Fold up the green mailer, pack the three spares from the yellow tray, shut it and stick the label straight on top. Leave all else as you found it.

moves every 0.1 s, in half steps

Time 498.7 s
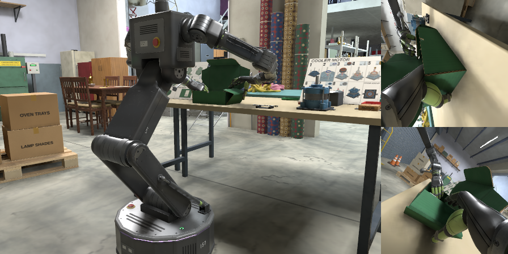C510 R568529687456582537437442552096t515492624i521602625m504602625r488603621l473598606e583487591 L518542727538575555421496561022t515471624i521434625m504434625r488436622l472435609e411478729

L490494499t502482494i500511497
L494494500t499507502i500495501m500499501r500497500l500497500
L498496498t498511503r500496500
Lt498511503i500493502
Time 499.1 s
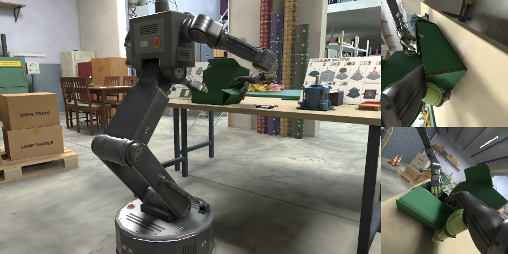C510 R568529687456582537437442552096t515492624i521602625m504602625r488603621l473598606e583487591 L517541727538573557420495560019t515470624i521436625m504435625r488435622l472433609e409479728

L498498500t499507502
Lt500499500i500504500m500504500r500505500l500506500
Lt500496499i500505500r500505500
Lt501495499i500505500m500505500r500505500l501506500
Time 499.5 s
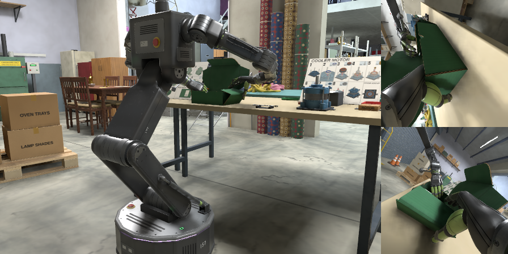C510 R568529687456582537437443552096t515492624i521602625m504602625r488603621l473598606e583487591 L517541727539572557421495561021t515474625i521438625m504438625r488438622l472437609e409479728

Li500505500m500505500r500505500l501506500
Li500505500m500505500r500505500l500506500
Li500506500m500505500r500505500l500505500
Li500506500m499500500r500501500l500504500
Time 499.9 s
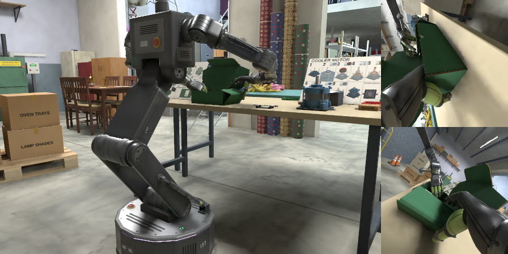C510 R568529687456582537437443552096t515492624i521602625m504602625r488603621l473598606e583487591 L517541727539572557421495561013t515471625i521443626m504443625r487443622l472444609e409479728

Li500506500m500499500r500499500
Lt501490498i500505498m500502499r500502499l500503500
Lt502474491i499512494m501508497r500504499l501502499
Lt504462482i499519489m501511495r501505498l501503499
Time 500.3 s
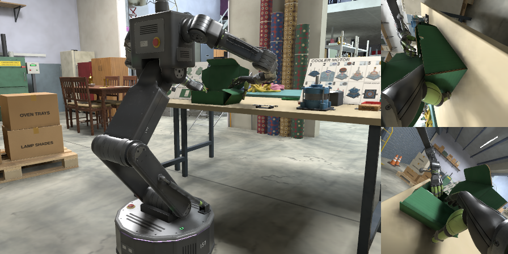C510 R568529687456582537437442552096t515492624i521602625m504602625r488603621l473598606e583487591 L517541727539572557421495561005t516467624i521447626m504445624r487445621l472447610e409479728

Lt505462480i499522488m500510495r501505498l501503499
Lt505462479i499523488m500511495
Lt505462480
Ll501503499
Lm501510495
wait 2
